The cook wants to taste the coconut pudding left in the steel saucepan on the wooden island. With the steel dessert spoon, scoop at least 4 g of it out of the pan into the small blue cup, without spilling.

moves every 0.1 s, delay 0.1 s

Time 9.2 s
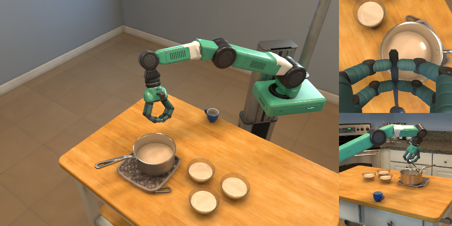C540 R488695473516588456409496459007t518487630i518510629m482509629r482490630e550646521

R496486452485514496500
R495490455486514496500
R496493461488512496500
R496497469491509496500
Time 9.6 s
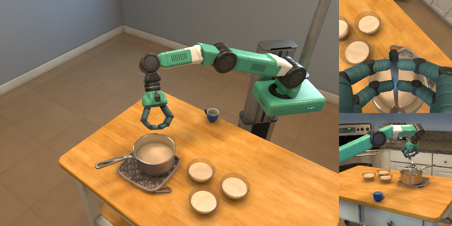C540 R487690453512577437403496477007t518487630i518510629m482509629r482490630e551648517

R497500478493507497500
R499500488496504499500
Rt500503498i500497499
R499500499
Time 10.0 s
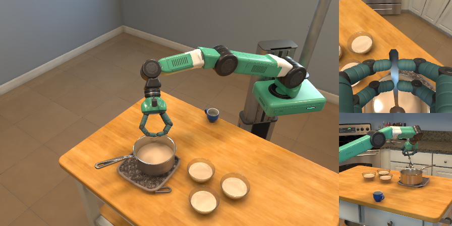C540 R486689445509571430401498486007t518487630i518510629m482509629r482490630e552648515

hold
hold
R500506501499500499500
R500514501499500498500
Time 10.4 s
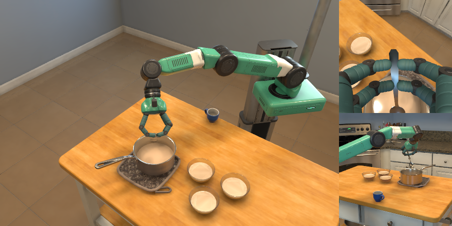C540 R486689445508571430401498486007t518488630i518510629m482509629r482490630e551649515

R499525502498499497500
R499532502498498497500
R499537503498498496500
R498536502499499497500
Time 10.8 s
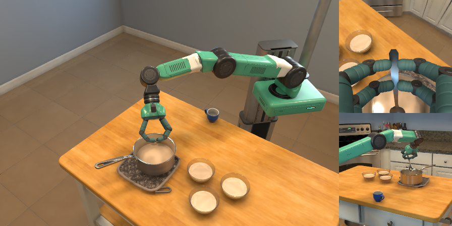C540 R486700446512569429401501484007t518488630i518510629m482509629r482490630e549656516

R499532502503500498500
R500527501506500500500
R501523500508500501500
R500522501508501501500
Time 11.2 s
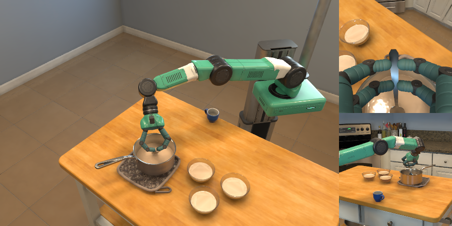C540 R485712447514572432401504484007t518488630i518510629m482509629r482490630e547662515

R500519503509501502500
R499516505509501502500
R499511507509501502500
R498509509509501502500
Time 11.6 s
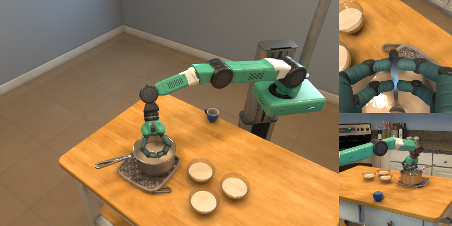C540 R485720448512580441401504486007t518488630i518510629m482509629r482490630e548663512

R498506508510500503500
R499503506511500504500
R504496500513498506500
R510489495516496507500
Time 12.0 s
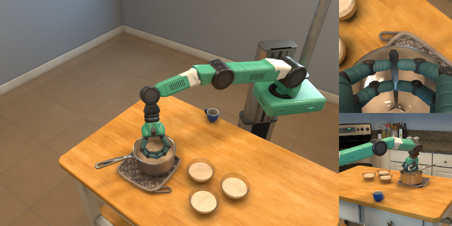C540 R485722451508588453401501486007t518488630i518510629m482509629r482490630e550660509

R518486492521491509500
R522489493524488509500
R523488496524486509500
R520486499521487507500
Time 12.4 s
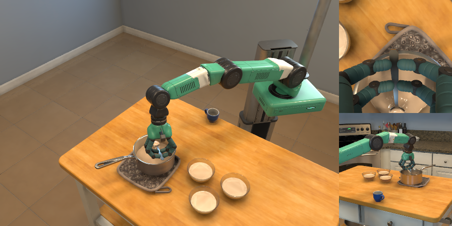C540 R491718450501598480404495473007t518488630i518510629m482509629r482490630e557654499

R515486501516489505500
R509489501510492503500
R504493501505496501500
hold
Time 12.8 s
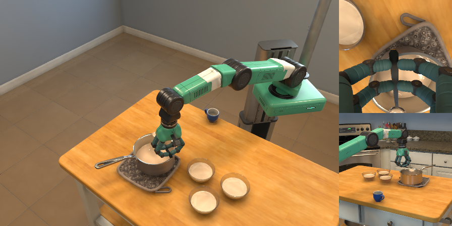C540 R497713450496600499409496459007t518488630i518510629m482509629r482490630e561652494

hold
hold
hold
hold
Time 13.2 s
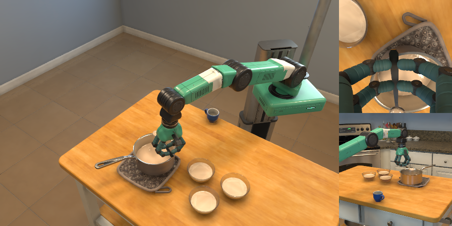C540 R497713450496600500409496458007t518488630i518510629m482509629r482490630e561653494

hold
hold
R503500503501499499500
R507501505502499498500
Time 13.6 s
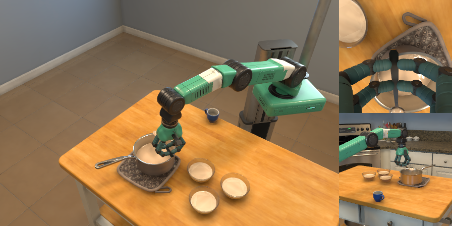C540 R497713450496600500409496458007t518488630i518510629m482509629r482490630e561652494

R513501509503498497500
R518501513503497497500
R524500518504496496500
R529501522504495495500i500498500m500497498r500501500
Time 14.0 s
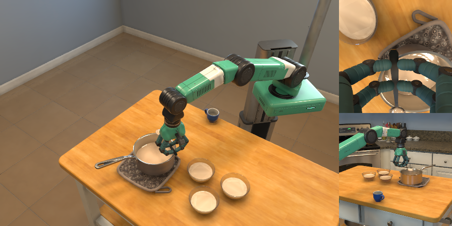C540 R503713455500600504411502455007t518488630i518510629m482509629r482490630e565641496

R532502524504495496500
R533502526503495497500
R534502527502495498500
R534503527501495498500
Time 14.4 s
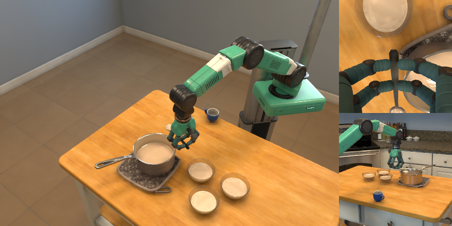C540 R516714465504600509414508449007t518488630i518510629m482509629r482490630e572626502

R534503527500494498500
R534503527499494499500
R533502527500495499500
R533501527500495499500
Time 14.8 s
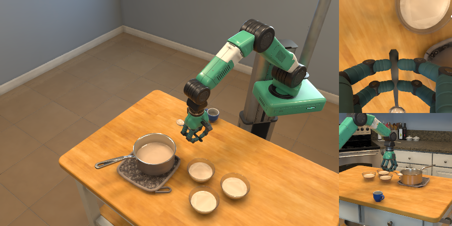C540 R529715476505600508419509442007t518488630i518510629m482509629r482490630e581613508

R533501526500495499500
R534501527499495499500
R534501527500494499500
R533501527500494499500
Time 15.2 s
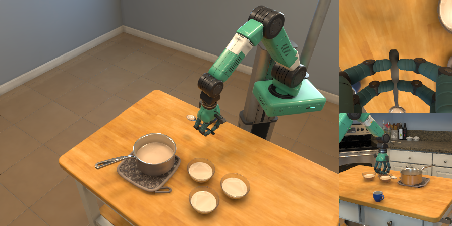C540 R543716487505600508423509437007t518488630i518510629m482509629r482490630e589604515

R533501527500495499500
R533501527499495499500
R533501527500495499500
R533501527500495499500
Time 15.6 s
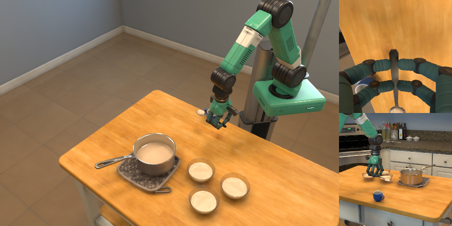C540 R556716498506600507428509431007t518488630i518510630m482509629r482490630e597598521

R532501526500495499500
R530501525500495500500
R525500522500495500500
R521500518500496499500
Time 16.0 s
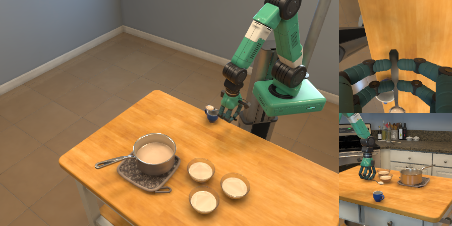C540 R569717508505600508433509426007t518488630i518510630m482509629r482490630e604593527

R515500513
R510501508500499499500
hold
R501500501
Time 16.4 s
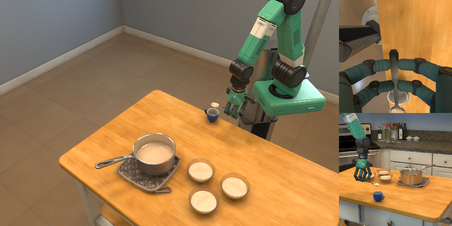C540 R575717513506600507436510424007t518488630i518510630m482509629r482490630e607592529

hold
hold
hold
Rm500496497
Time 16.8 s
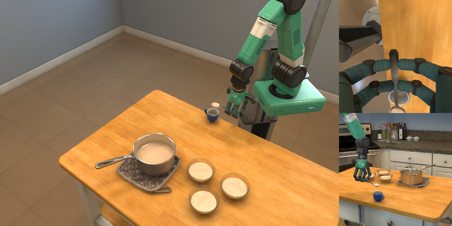C540 R574717513506600507436510424007t518488630i518510630m482509629r482490630e607592529

hold
hold
hold
hold
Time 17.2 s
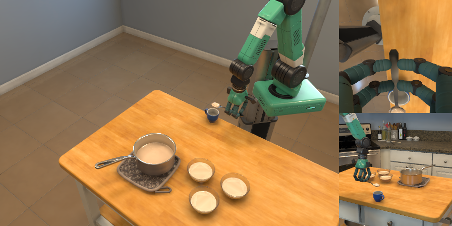C540 R574717513507600507436510424007t518488630i518510630m482509629r482490630e607592529

hold
hold
hold
R500498501498500498500
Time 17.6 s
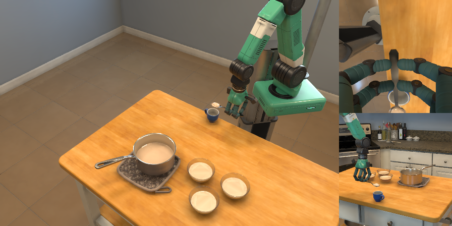C540 R574717513507600507436510424007t518488630i518510630m482509629r482490630e607592529

R499496501495500495500
R497492503491500489500
R496490504488500485500
R493488505486500482500
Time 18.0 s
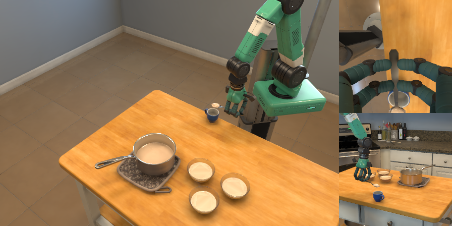C540 R574715513517599499437510423007t518488630i518510630m482509629r482490630e603592533

R492488506485500481500
R490488507484500481500
R489489509484500481500
R487490510484500481500
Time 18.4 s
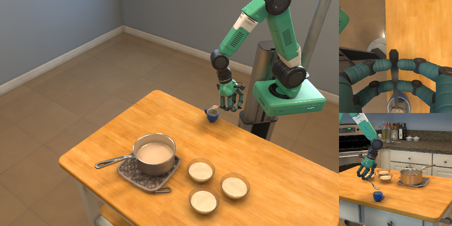C540 R572710515541589479439509421007t518488630i518510630m482509629r482490630e591597539

R487490511484500480500
R485491512484500480500
R485492513485500481500
R484494513485499481500
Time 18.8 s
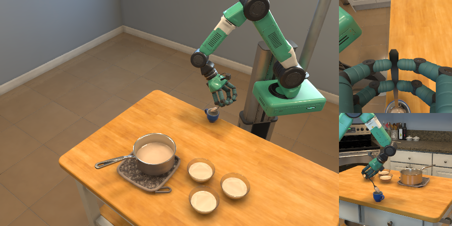C540 R566705519563567461442508419007t518488630i518510630m482509629r482490630e575607546

R484495513485500481500
R486497511487500484500
R489498510490500487500
R493499506493500491500
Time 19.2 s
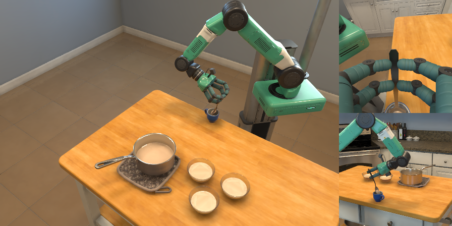C540 R561703524576542451443506418007t518488630i518510630m482509629r482490630e562621552

R495500504495500494500
R497500503497500497500
R497499502498500497500
R497499502498500497500
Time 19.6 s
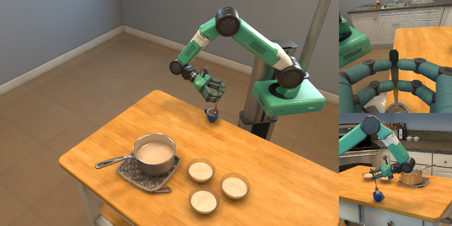C540 R559702526579533448444505417007t518488630i518510630m482509629r482490630e559625554

R497500502498500497500
R497500502498500497500
R498500502498500497500
R498500502497500497500
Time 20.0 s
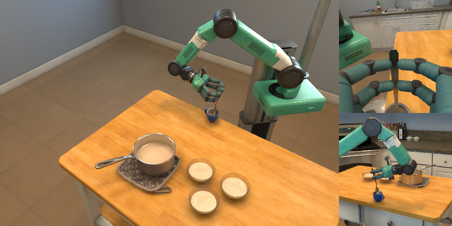C540 R558702527580527447444505417007t518488630i518510630m482509629r482490630e557628555

R497500503497500498500
R497500503498500498500
R497500502498500497500
R498500501
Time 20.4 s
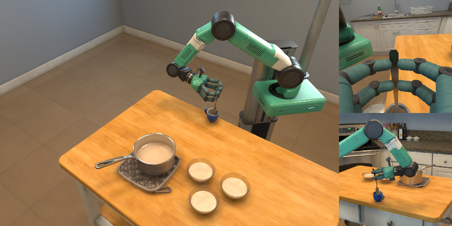C540 R556702528581523446444504417007t518488630i518511630m482509629r482490630e555631556

R499500501
hold
hold
R500500500500500499500
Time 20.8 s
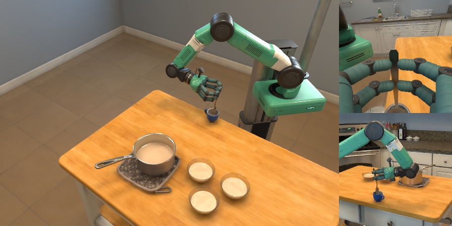C540 R556701528582521446444504417007t518488630i518511630m482509629r482490630e555631556

hold
hold
hold
hold
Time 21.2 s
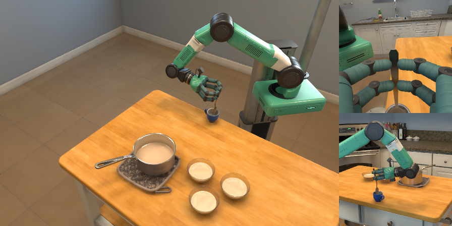C540 R556701528582520446444504417007t518488630i518511630m482509629r482490630e554632556

hold
hold
R502500498502500503500
R506499496504500506500
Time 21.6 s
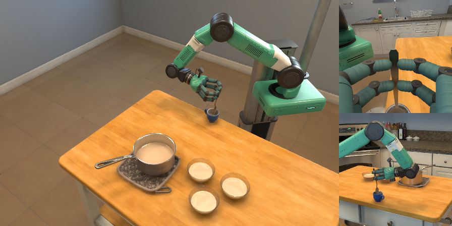C540 R556702528582521446444504417007t518488630i518511630m482509629r482490630e555631556

R511499491508500511500
R515499488512500515500
R518500485516500519500
R520502484517500521500
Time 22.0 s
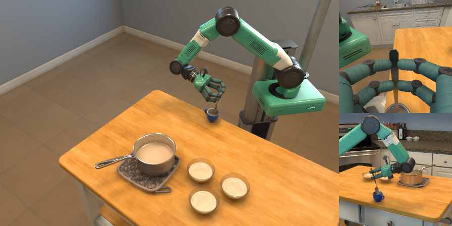C540 R561702524577541450444506418007t518488630i518511630m482509629r482490630e565617551

R520505484517500522500
R518507485518500522500
R516508487518500522500
R515509488518500522500
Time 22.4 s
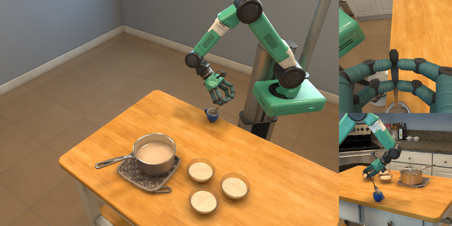C540 R568705518559572464441508419007t518488630i518511630m482509629r482490630e583602543

R514510489517500522500
R511511491517500521500
R505511493517500520500
R497511496515500519500
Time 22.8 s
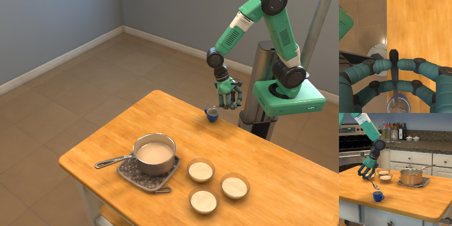C540 R572710515534593485439510422007t518488630i518511630m482509629r482490630e599593536

R483510500512500515500
R470509504509500511500
R457509507506500507500
R449509510504499505500
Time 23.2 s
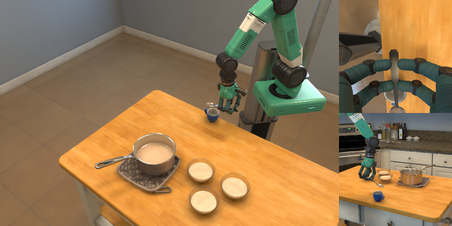C540 R564714516516599500437510423007t518488630i518511630m482509629r482490630e597595533

R445509512503499504500
R445510511502499503500
R446512510502500503500
R446514511503500503500
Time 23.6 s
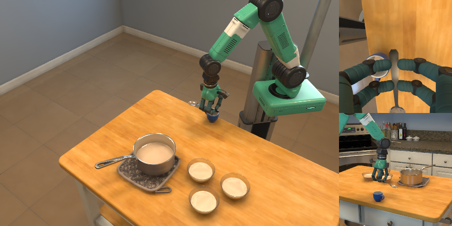C540 R542718520511599503437510423007t518488630i518511630m482509629r482490630e583603532

R446516511503500504500
R447517510502499504500
R447518510502499504500
R448520510502500504500
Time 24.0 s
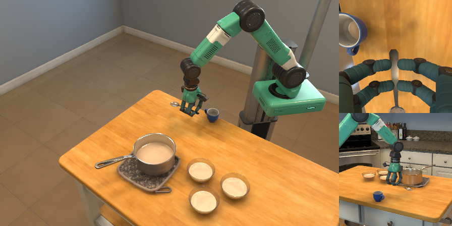C540 R520725524507600507437510423007t518488630i518511630m482509629r482490630e569614533

R449521510503500504500
R452522510
R459523508502499503500
R468524507
